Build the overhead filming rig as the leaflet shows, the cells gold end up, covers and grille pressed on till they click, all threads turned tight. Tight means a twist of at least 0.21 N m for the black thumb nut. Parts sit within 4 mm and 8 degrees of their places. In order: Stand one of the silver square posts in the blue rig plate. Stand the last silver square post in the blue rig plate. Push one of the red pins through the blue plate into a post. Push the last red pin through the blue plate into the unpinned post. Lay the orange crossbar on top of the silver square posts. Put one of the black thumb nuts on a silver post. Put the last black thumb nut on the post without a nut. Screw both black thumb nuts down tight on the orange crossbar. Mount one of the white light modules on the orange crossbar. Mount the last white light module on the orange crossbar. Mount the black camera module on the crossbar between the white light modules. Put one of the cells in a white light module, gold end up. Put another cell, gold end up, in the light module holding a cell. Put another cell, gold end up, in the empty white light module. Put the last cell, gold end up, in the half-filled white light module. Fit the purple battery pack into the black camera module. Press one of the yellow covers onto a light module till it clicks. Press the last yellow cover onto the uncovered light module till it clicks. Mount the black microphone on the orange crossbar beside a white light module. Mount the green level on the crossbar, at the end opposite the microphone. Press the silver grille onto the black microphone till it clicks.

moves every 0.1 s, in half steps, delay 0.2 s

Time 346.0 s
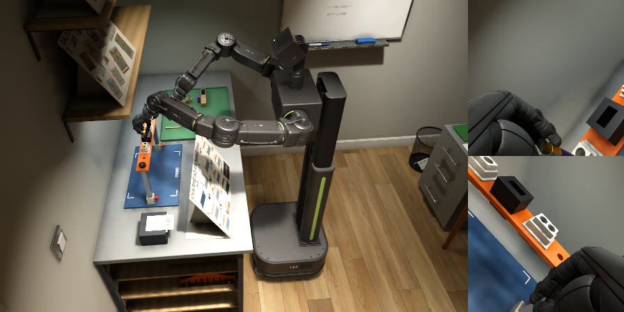C544 R421782614500600500401500484000t513537603i520544605m504543605r492535550l482534546e489722678 L401761562501600500598499482005t512471604i520454605m505451605r491464547l481465542e490728523

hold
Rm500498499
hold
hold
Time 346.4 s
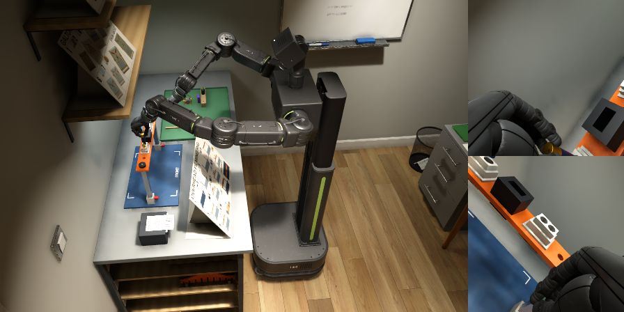C544 R421782614500600500401500484000t513537604i520544605m504543606r492535550l482533546e489722678 L399765564499600500598501479005t512471604i520454605m505451605r491464547l481465542e489731524

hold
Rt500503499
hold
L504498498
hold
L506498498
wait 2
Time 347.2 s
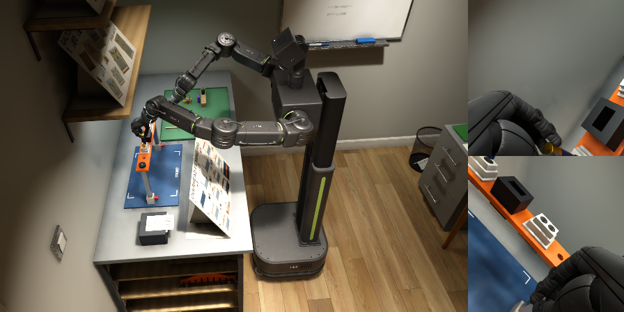C544 R421782614500600500401500484000t513537604i520544605m504543605r492535550l482533546e489722678 L399766564499600500598501479005t512471604i520454605m505451605r491464547l481465542e489731524

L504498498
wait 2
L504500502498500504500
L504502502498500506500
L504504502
